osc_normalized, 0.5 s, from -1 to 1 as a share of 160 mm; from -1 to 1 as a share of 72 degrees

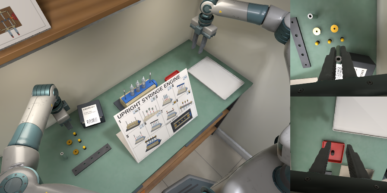R 719 -324 220, 0 0 -100, -98 -18 0, 38. L 667 448 136, 0 0 -100, 98 19 0, 13. Base. Camera 138 333 977, 49 -27 -83, -49 -87 0

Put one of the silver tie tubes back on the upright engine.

[0.001, -0.002, -0.001, 0.000, 0.000, 0.000, 0.40, 0.148, -0.613, 0.359, 0.000, 0.000, 0.000, 0.89, 0.000, 0.000, 0.000]
